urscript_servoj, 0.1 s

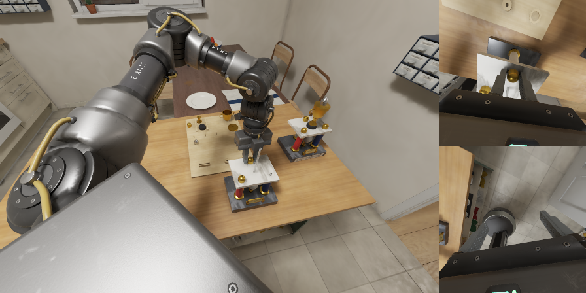R joints 127 40 -129 101 -72 25 145, 527 -351 265, 0 0 -100, 0 -100 0, 110. L joints 106 34 -112 115 -68 12 46, 463 212 160, -7 -10 -99, 83 -56 0, 27. Torso joints 763. Base. Head 41 48. Camera 110 53 637, 51 44 -74, 65 -76 0
servoj([2.2125, 0.6902, -2.2442, 1.7555, -1.2538, 0.4307, 2.5390]) # right
rq_move(0) # right
servoj([1.8541, 0.5944, -1.9584, 2.0131, -1.1808, 0.2035, 0.8096]) # left
rq_move(192) # left
set_torso([0.763])
set_base([0.000, 0.000, 0.0000])
set_head([0.7110, 0.8344])

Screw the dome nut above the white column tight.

servoj([1.8386, 0.6334, -1.9271, 2.0740, -1.1748, 0.1163, 1.4263]) # left
set_base([0.000, 0.000, 0.0003])
